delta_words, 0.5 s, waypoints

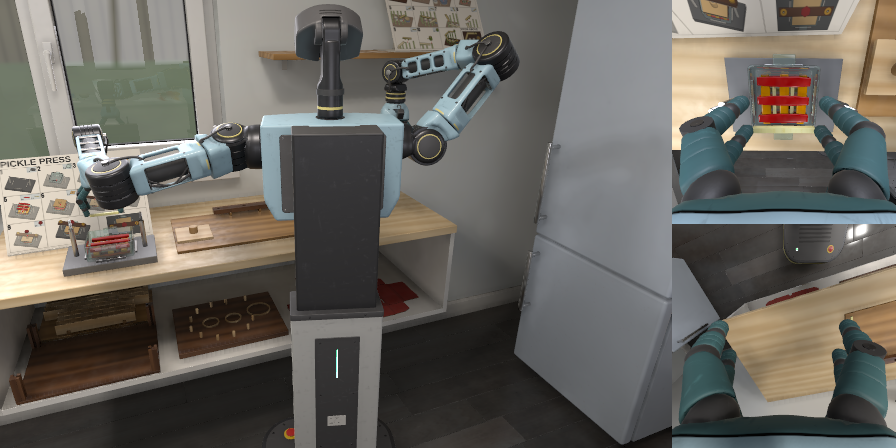R 178 339 1449, 0 100 0, -100 0 -9, 112, tips 19 -66 131, 19 66 131, -19 66 131, -19 -66 131. L -673 490 1302, -9 97 22, 93 0 38, 72, tips 19 44 131, 19 -44 131, -19 -44 131, -19 44 131. Base. Camera 656, 0 38 92, 100 -1 0

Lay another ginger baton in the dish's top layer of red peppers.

R right 0 tipaway 0r500500500 L down 75 close 1t500499500i500500500m500504500r500497500 B500500500
